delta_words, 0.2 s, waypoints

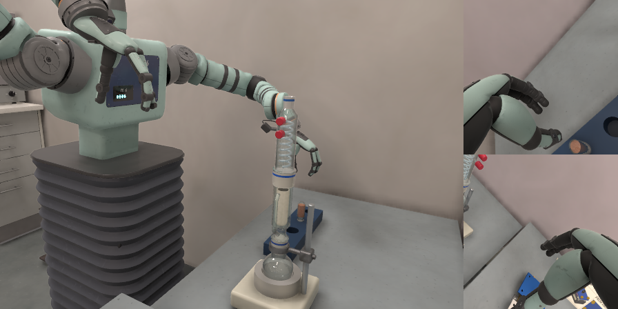R -155 51 486, 0 100 0, 87 0 -50, 81, tips 13 -10 103, 18 89 104, 3 90 105. L 213 288 921, 0 100 0, -87 0 50, 33, tips 12 -16 105, 20 -63 105, 5 -62 106. Base. Camera 496, 1 26 97, 100 -2 0

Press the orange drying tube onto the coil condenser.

R near 1 tipaway 0 L right 10 down 59 away 29 tipaway 0 open 1t500500500i500500500m500500500
